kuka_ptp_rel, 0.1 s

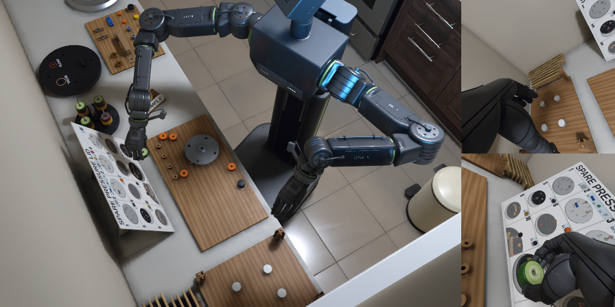R joints 77 58 -88 96 71 -45 17, 581 -244 132, 1 0 -100, 90 44 1, 30, tips 13 17 104, 20 60 105, 6 59 105, -9 35 47, -18 35 43. L joints 138 70 -126 123 79 -67 54, 482 278 316, 0 0 -100, -100 0 0, 81, tips 13 10 103, 18 -89 104, 3 -90 105, -11 -90 102, -24 -88 86. Torso joints 738. Base. Camera 969 443 1515, -37 -28 -88, -63 77 2

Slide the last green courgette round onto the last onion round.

R: PTP_REL {A1 -0.18, A2 2.51, A3 0.93, A4 -0.76, A5 2.91, A6 -0.17, A7 -3.70}
R: GRIP(15.2)
